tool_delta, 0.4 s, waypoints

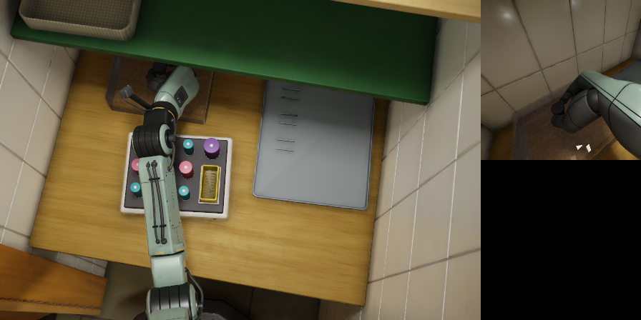R -186 1323 578, -43 67 60, 81 0 58, 11, tips 20 34 149, 21 76 150, 8 52 89, -14 48 79. Base. Camera 2273, 0 97 26, 100 0 0

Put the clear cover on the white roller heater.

R513496480500499499489t500507499i501489498m500500493r500500494 B500500500
